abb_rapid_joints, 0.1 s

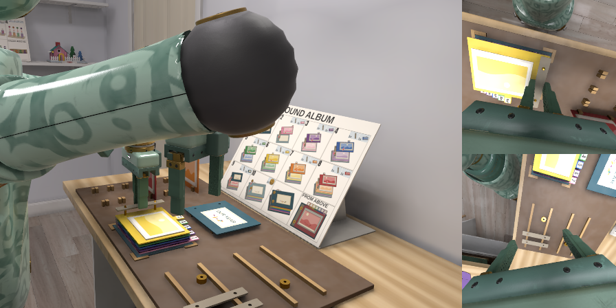R joints 132 57 -104 132 -105 106 -78, 392 -220 173, 0 0 -100, 89 45 0, 92. L joints 97 25 -88 122 -132 111 -120, 396 56 65, 0 -1 -100, 0 100 -1, 17. Torso joints 219. Camera 111 -741 401, 53 81 -25, 84 -54 5
T_ROB_R: MoveAbsJ [132.5,56.7,-104.1,131.7,-105.1,105.8,-77.7], vmax, fine, tool0;
T_ROB_R: g_MoveTo 91.9;
T_ROB_L: MoveAbsJ [97.4,25.3,-88.4,121.7,-131.8,111.3,-120.0], vmax, fine, tool0;
T_ROB_L: g_MoveTo 16.9;
Set_torso [219.4];

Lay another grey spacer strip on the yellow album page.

T_ROB_L: MoveAbsJ [96.2,25.4,-89.5,121.6,-132.9,110.2,-119.6], vmax, fine, tool0;
T_ROB_L: g_MoveTo 0.2;
